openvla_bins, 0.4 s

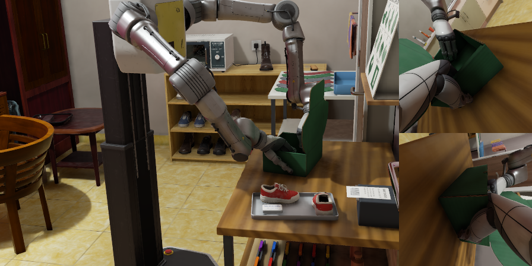R 319 120 1732, 67 74 -7, 46 -33 83, 17, tips 15 30 136, 25 63 135, 6 63 135, -11 63 131. L 418 71 1891, 23 95 19, 53 -29 80, 3, tips 16 -35 135, 23 -54 133, 6 -54 133, -11 -53 131. Base. Camera 673, -5 -95 -30

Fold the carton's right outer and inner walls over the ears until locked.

132 128 127 127 118 124 5 129 130 127 128 128 128 128 128 128 128 128 128 124 127 131 127 117 125 0 128 128 128 128 128 128 128 128 128 128 127 129 128 128 128
